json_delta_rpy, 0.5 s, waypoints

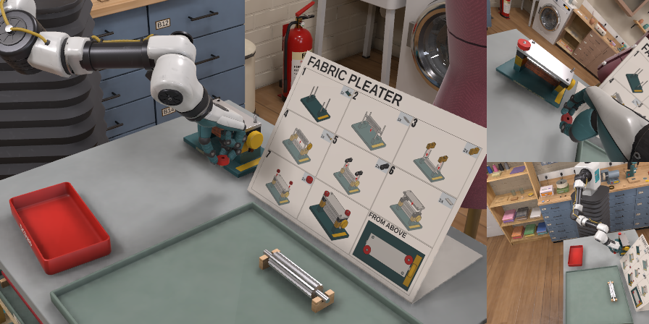R 454 -516 77, 0 0 -100, 84 54 0, 15, tips 15 33 124, 24 60 125, 6 66 124, -10 43 55, -22 41 51. Base. Camera 429 -1702 786, 5 85 -52, 100 -6 0

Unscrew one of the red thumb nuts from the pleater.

{"arm": {"position": {"x": -6.4, "y": -9.0, "z": -29.0}, "rotation": {"roll": -0.3, "pitch": 0.1, "yaw": 2.3}, "grip": 0.00, "thumb": {"thumb_x": 0.2, "thumb_y": 10.0, "thumb_z": -3.0}, "index": {"index_x": -0.7, "index_y": -5.1, "index_z": -1.7}, "middle": {"middle_x": 0.0, "middle_y": -6.1, "middle_z": -2.2}, "ring": {"ring_x": -0.2, "ring_y": -0.2, "ring_z": 0.1}, "little": {"little_x": 0.3, "little_y": 0.0, "little_z": 0.0}}, "base": {"forward": 0.1, "left": 0.1, "turn_left": 0.0}}
